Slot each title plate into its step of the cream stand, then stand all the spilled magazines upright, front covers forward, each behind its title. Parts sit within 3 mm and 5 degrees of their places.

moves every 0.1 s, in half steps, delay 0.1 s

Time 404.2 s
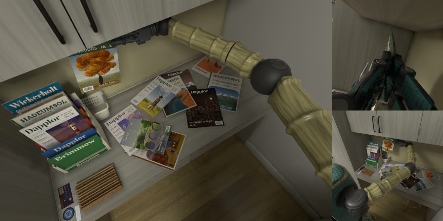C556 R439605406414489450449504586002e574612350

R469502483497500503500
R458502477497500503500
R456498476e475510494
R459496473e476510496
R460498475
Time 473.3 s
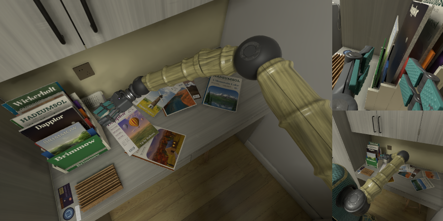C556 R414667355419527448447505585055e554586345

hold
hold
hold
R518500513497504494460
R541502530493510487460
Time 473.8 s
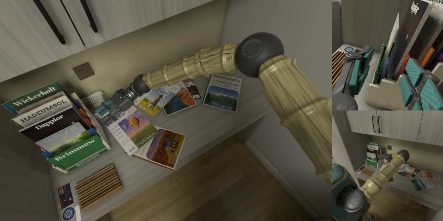C556 R416667356420530448447505585055e554585345

R565502545490516482460
R583506558489522475461
R595506567486526469500
R602504571484526467500
R603506572483526466500
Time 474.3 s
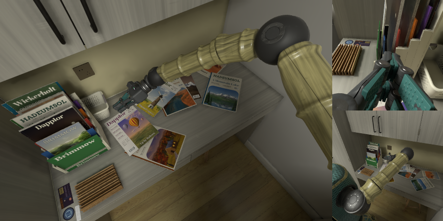C556 R434669369419541458465523591000e565573346

R605506574483528466500
R603506572483528466500
R605508571483526466500
R605512568484524467500
R606514567483524472500
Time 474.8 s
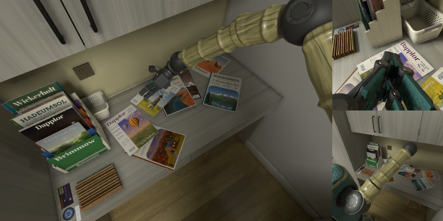C556 R463671389425559470499544590000e572558343

R609518564482524473500
R610524559480522477500
R610528554480520480500
R610532551480520483500
R610536545480518489500
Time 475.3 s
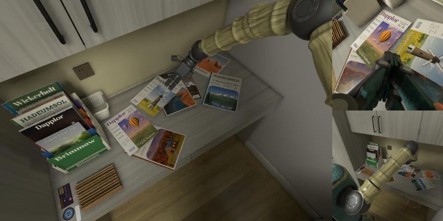C556 R494677406434570474529556578000e576556342

R612540541479516493500
R612544538479516496500
R612546535479516499500
R609548530479514501500
R610550528477514503500
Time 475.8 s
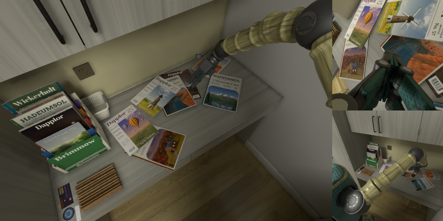C556 R524688417434569470544568559000e587568348

R610552528477514503500
R609552530479514504500
R607552528479516504500
R606550527479516504500
R595550524483512503500
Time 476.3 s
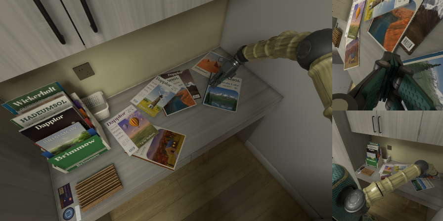C556 R555702426427559466548580537000e602592352

R579550520486510503500
R551548511490508501500
R527548507496506501500
R508542503499502501500
R501536499
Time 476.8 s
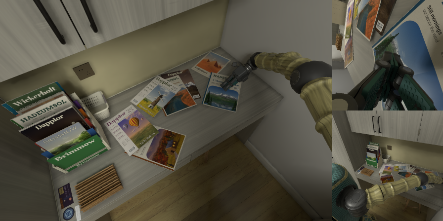C556 R574716431423554465549584523000e609619350

R499520499
hold
hold
hold
hold
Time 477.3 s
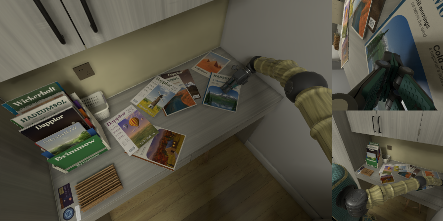C556 R575721431423553465548585522000e608626349

hold
R499498501
hold
hold
hold
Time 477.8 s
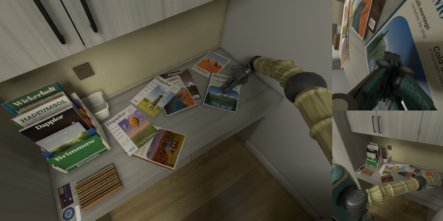C556 R574721431423553465548585522000e608627349

R499500499
R499504499
R500508497
R500510497
R500510497
R499510499
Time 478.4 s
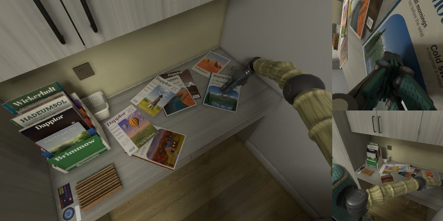C556 R574723431423553465548585522000e608629348

R499510499
R500510497
R499498499
hold
R500498500
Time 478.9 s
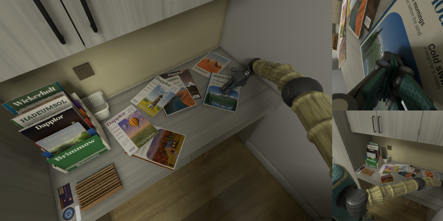C556 R574724431423553465548585523000e608632348

hold
hold
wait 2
R500504497
R500510497
R500516497
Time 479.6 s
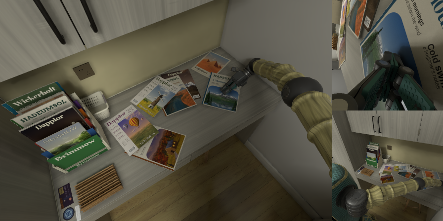C556 R574724431423553465548585523000e608632348

hold
R499512487497506497500
R496512470497512497500
R493512450499518499500
R492512441499520499500
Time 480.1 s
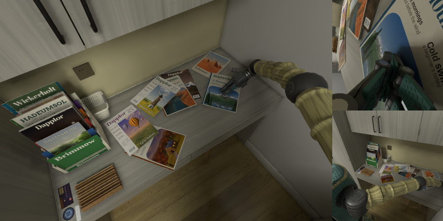C556 R574725429421553469549585521000e610624349

R493512439497520497500
R494512441497520497500
R493512439497522497500
R493512439497522497500
R492512441499520499500
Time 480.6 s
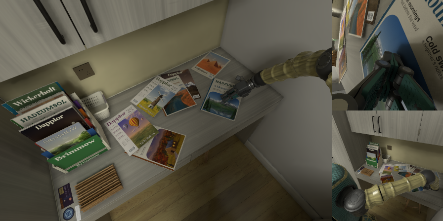C556 R572725415416553486552585510000e621599349

R492512441499520499500
R493512439499522499500
R493512439499522499500
R493512439499520499500
R493512442499520499500
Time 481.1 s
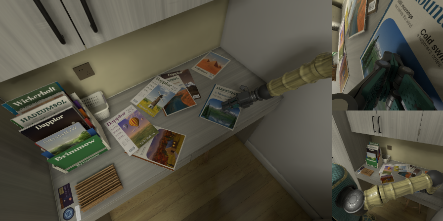C556 R570725400415553503553585499000e635588344

R493512442499522499500
R493512439499522499500
R493512439499520499500
R494510441500520500500
R494510446499518499500
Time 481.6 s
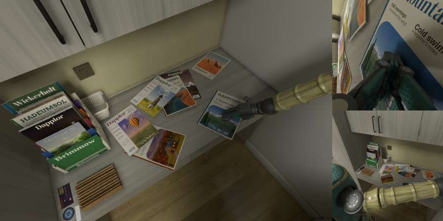C556 R568725386417553519552585488000e654587336

R497512455499516499500
R499512470499510499500
R500510483
hold
hold
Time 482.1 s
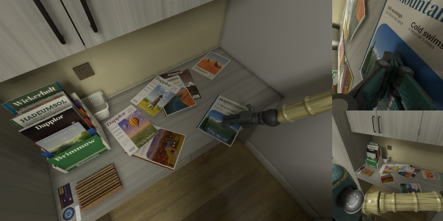C556 R567725377420553529550585482000e668592328

R500488494
R501468487500502500540e527484479
R504460467506514506540e561504453
R513468439508524511540e585530432
R516480419511530517540e592554422
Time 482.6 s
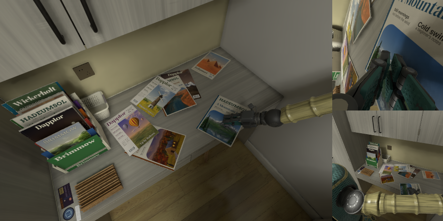C556 R568720374421551533548586481016e675592323

R517490415513534518500e565556438
R520498412513536518500
R518498408516536518500
R518500411516536518500
R518504419514532520500e452534548
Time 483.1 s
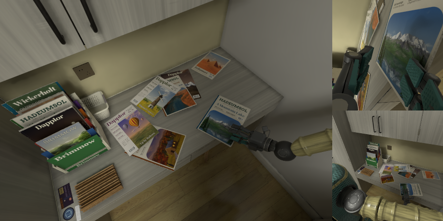C556 R573717351430534562527594479056e690604310

R516512434516526518500e421538574
R510530456520518520500e398558585
R504548473524510521500e381580585
R493548493521504518500e397578564
R479538516516500516500e428560538
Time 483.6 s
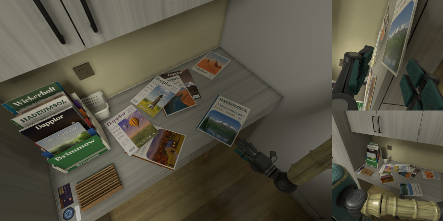C556 R578723336441511580507599492056e669617327

R470522533508500508500e450534524
R467508538
R470500538
R475500531500500500460
R483500520500500500460
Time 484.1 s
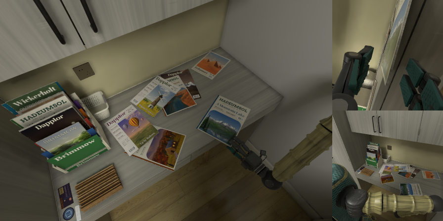C556 R571728344441501581500600499056e657625333

R493500507500500500460
R500498500500500500462
hold
hold
hold
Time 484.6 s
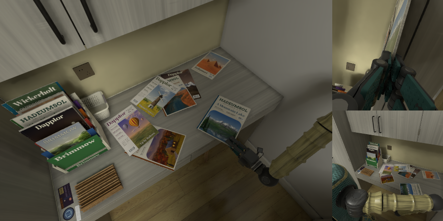C556 R569728347441501581500600499003e655625334

hold
R499476499506500500500
R496452499513500501500
R489438494518502501500
R476438487518506501500e496492504
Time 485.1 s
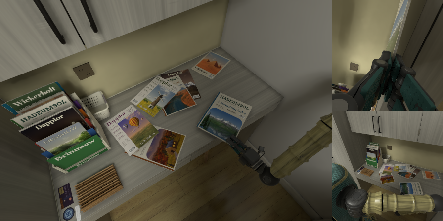C556 R568722346441496581500600504003e657623333

R448456476513512501500e459520518
R419482465507518501500e428550530
R407496458503520500500e405570530
R404500455501520501500e398574525
R404502455501520501500e400580516
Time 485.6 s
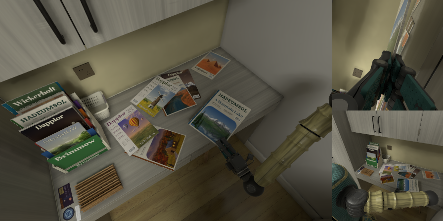C556 R550714338455491589501599511003e644631338

R402504456500520500500e426594494
R402504459499520501500e453610473
R410506460499518501500e462618459
R422514467497514500500e469608455
R438522475496512501500e479594453
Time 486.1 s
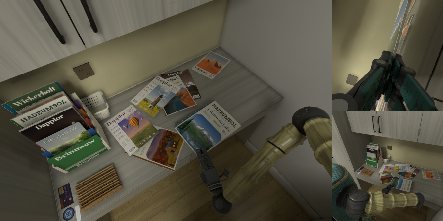C556 R525716327475493597502600508003e625659335

R462532484494506503500e496574453
R483540492494502503500e511556458
R494540497494500503500e524542462
R500534500494498500500e527534465
R501518501e520518480
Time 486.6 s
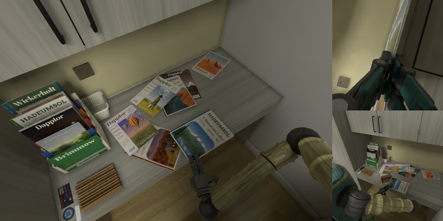C556 R517726324480500598500600500003e625679322

hold
R500500500
R500500500503500500500
R500500500503500500540
R500500500501500499540
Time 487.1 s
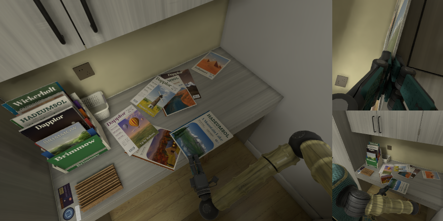C556 R518727324480501598500600499003e627681320

R500500500501500499540
R499500499500500500533
hold
hold
R504498501
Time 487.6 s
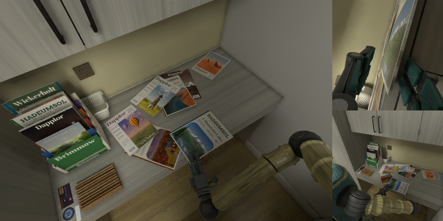C556 R517727324480501598500600499052e627681320

R520498511500496500500e537494492
R538500521500490500500e571484483
R558502530501484499500e589462490
R571498537503482500500
R574500540501480501500
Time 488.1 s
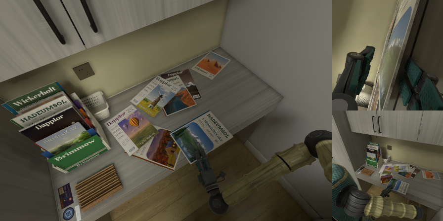C556 R527727329472500596500600500052e640677318

R575500541500480500500
R576498540500480500500e578416501
R576498540500480500500
R575500541500482500500
R574502540501482499500
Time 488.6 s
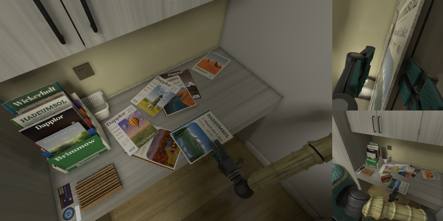C556 R548727341455500589500600500052e663656318

R572500538501482499500
R566498535499482499500
R549498527499486499500
R534500517500492500500
R517500508
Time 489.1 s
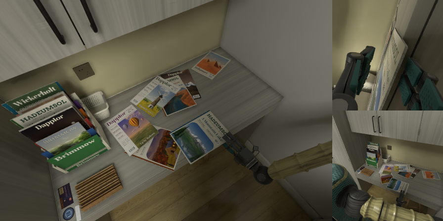C556 R565727350442500581500600500052e679640312

hold
hold
R499500499501500499460
R499500499500500500460
R500498500500500500460
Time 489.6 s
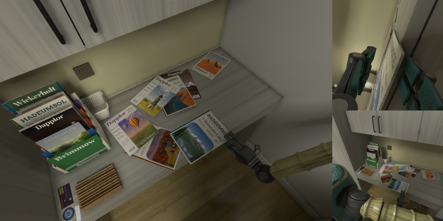C556 R566727350441500581500600501040e680638312

R500498500500500500471
hold
hold
hold
hold
R497484514506494494500
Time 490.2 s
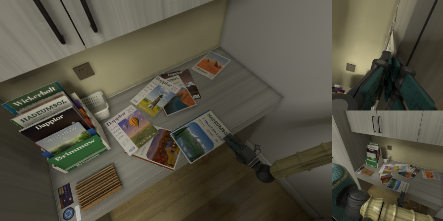C556 R566727350441500581500600500003e681638312

R496466530511488489500
R493446547516482482500
R491432557518478479500
R490422566523474475500e540440477
R487418569525472475500e535448476
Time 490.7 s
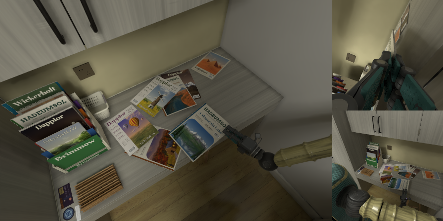C556 R565717360431501572513598512003e686628310

R480418562527472476500
R472418554530472479500
R463420548531472480500
R462422544534472480500
R459426535534472483500
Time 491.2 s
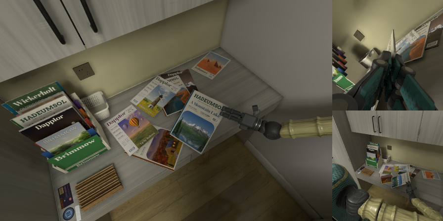C556 R559695376413504550528586542003e692616306

R459430527534472486500
R458434517535470487500
R456438510535470490500
R453434510537472492500
R450426516537472492500
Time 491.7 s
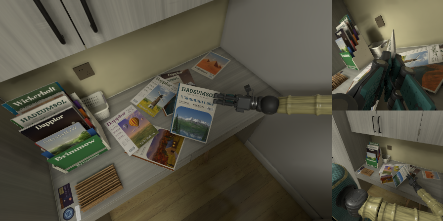C556 R547677382403506525523562575003e688610311

R449416525534472494500e465476535
R448410533530474499500e459470541
R443412534528476500500e450466544
R435416534524476499500e439462549
R419430530511474497500e421458559
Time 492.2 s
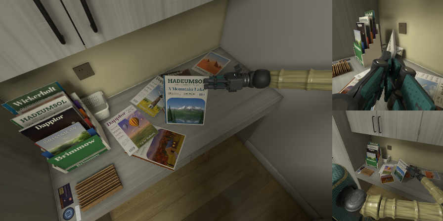C556 R533655390400508501504534594003e677601321

R404444523500472494500e402460566
R391464513487470490500
R383482504480472489500
R380478501483476494500
R384468500492478500500
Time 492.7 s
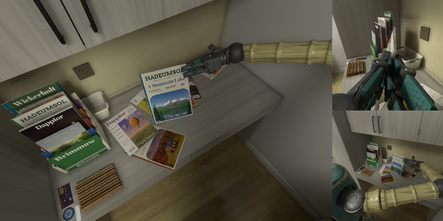C556 R507642395405515473480538590003e648589339

R390456497500482506500e394498535
R393446497507486513500e404506528
R397440496513488518500e414508521
R398436497517488520500e415510517
R401432497520490523500e414510516
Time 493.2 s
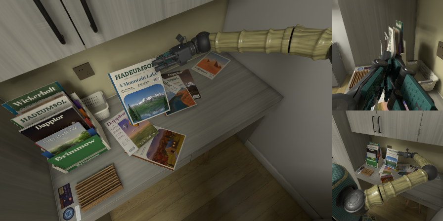C556 R477630395411510456462534586003e618587349

R405428496520492525500
R417434496518494524500
R432446497517494520500
R451462499513496516500
R467474499507498510500
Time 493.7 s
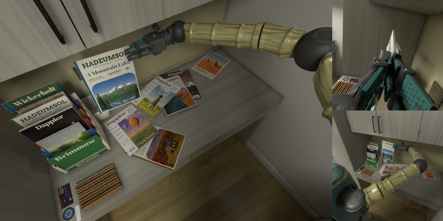C556 R453613394414501450450509586003e596588351

R486486497
R496492499500500503500
hold
hold
R486500492497496503500
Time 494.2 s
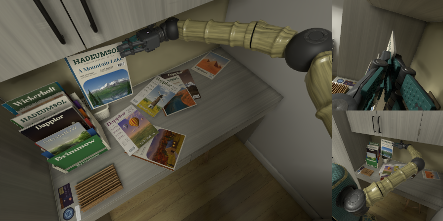C556 R448610394414500449449504586003e592589351

R472500483497494503500
R459500476
R456498473
R458498472
R459498473
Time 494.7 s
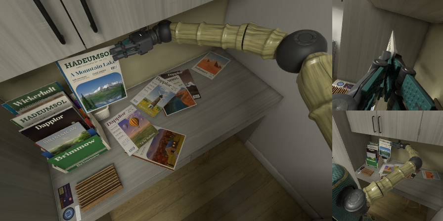C556 R440610390415499447447504584003e585589351

R451500470500500503500e470510499
R445502467e465512499
R441502463497500503500e463516497
R436500459496500504500
R431500456
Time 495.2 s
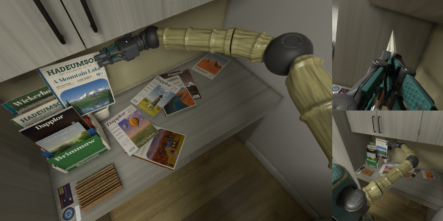C556 R427611382416498447447504584003e576591351

R426500455499500504500
R425498453499500504500
R425498453497502503500
R428498456497502503500
R436498459497500503500
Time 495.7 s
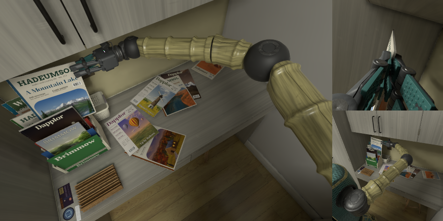C556 R407611370416495447446504584003e562593348

R449498469
R465498479
R483498489
hold
R501498499
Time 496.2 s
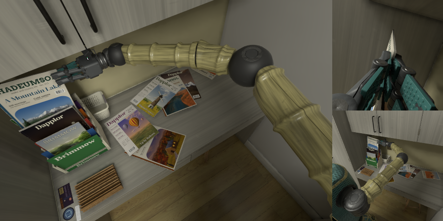C556 R394611362416494447446504584003e551594345

R501498499500500503500
hold
hold
R499498499499500501500
hold
R497506503
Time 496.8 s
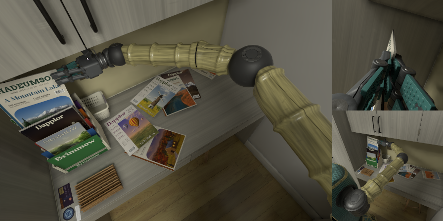C556 R394611362416494447446504584003e551594345

R496518510
R494532511e487526496
R496542504
R500546500
R501544499e500530500
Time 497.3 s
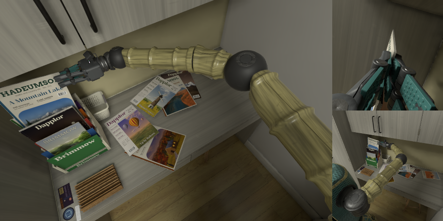C556 R393617364416493447446504584003e549599344

R504536499e503528500
R507524501e510518504
R511514506e511510506
R511514506e507512501
R506520503500500500500e503512500
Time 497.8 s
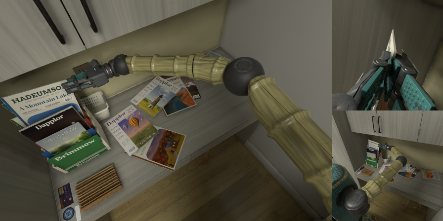C556 R395626365415494447447504585003e550604345

R501534499e501522499
R494538494500500500500e493524496
R487540490500500497500e484518493
R486538489501500496500e484514493
R487532487503500497500e486512494
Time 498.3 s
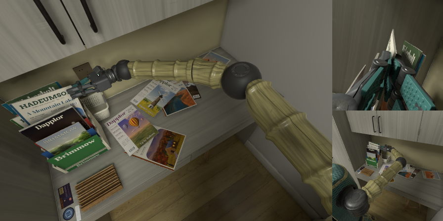C556 R395635364415496447447504584003e548608344

R492520492503500497500e489510497
R496508496
hold
hold
hold
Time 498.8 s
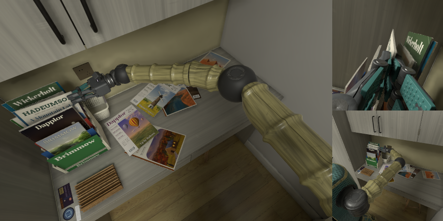C556 R393640363415499447447504585003e546610343

hold
hold
R501498499
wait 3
R500500500
R500504500
R501510499
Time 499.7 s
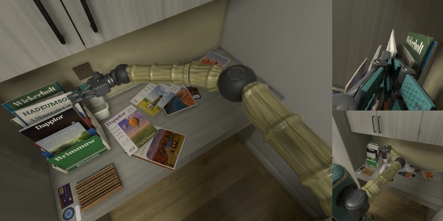C556 R393641363415499447447504585003e546610343

R501510499
R500510500
R499510499
R500510497
R501510499
